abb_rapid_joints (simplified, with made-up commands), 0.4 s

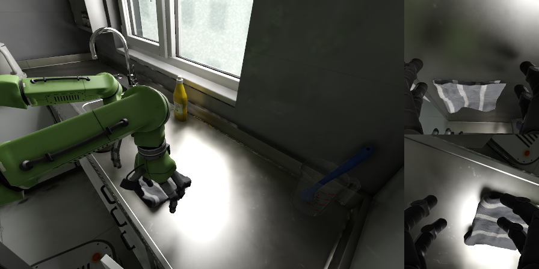R joints -12 -21 52 68 138 121 24, 440 -125 92, 1 -1 -100, -59 81 -1, 82, tips 19 -53 147, 18 45 147, -18 45 147, -18 -45 147. L joints 7 -30 49 65 57 -95 -144, 421 120 37, 15 -45 -88, 95 32 0, 126, tips 18 72 147, 18 -72 146, -18 -72 146, -18 72 146. Torso joints 832. Camera 380 -439 513, 40 71 -59, 89 -46 5
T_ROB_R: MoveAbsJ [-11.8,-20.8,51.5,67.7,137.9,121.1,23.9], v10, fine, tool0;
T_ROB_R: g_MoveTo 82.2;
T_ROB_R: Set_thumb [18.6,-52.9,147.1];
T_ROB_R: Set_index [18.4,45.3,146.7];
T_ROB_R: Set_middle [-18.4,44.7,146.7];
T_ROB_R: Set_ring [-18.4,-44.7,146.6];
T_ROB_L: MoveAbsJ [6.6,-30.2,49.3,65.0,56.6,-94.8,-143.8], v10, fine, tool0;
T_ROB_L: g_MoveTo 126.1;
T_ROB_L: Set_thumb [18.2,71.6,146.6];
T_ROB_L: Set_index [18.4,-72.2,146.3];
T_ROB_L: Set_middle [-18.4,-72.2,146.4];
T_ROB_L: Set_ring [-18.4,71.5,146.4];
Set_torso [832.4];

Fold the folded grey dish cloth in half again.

T_ROB_R: MoveAbsJ [-14.9,-10.9,44.2,62.8,140.1,117.4,42.7], v150, fine, tool0;
T_ROB_R: g_MoveTo 50.2;
T_ROB_R: Set_thumb [18.5,-37.9,147.1];
T_ROB_R: Set_index [18.4,26.2,146.8];
T_ROB_R: Set_middle [-18.4,25.5,146.8];
T_ROB_R: Set_ring [-18.4,-25.5,146.6];
T_ROB_L: Set_index [18.4,-71.7,146.2];
T_ROB_L: Set_middle [-18.4,-71.7,146.3];
T_ROB_L: Set_ring [-18.4,71.8,146.3];
